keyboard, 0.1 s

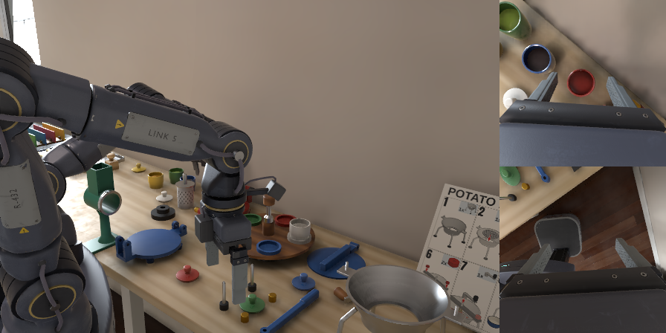R -37 435 673, 0 100 0, 40 0 -91, 110. L -136 593 1586, 5 88 47, 99 0 -11, 84. Base. Camera 687, 0 34 94, 100 -1 0

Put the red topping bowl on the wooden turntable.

L> a1 f12 s1
